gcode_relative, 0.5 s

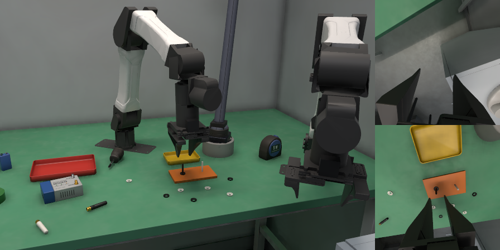R 200 -44 72, 2 4 -100, -59 81 2, 30. L 396 295 111, -1 -2 -100, 0 100 -2, 75. Camera 1029 255 443, -90 -31 -32, -33 94 1

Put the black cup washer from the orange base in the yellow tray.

T1 G91 G1 X-0.5 Y0.6 Z-7.8 A-0.3 B0.2 C0.5 S30.1
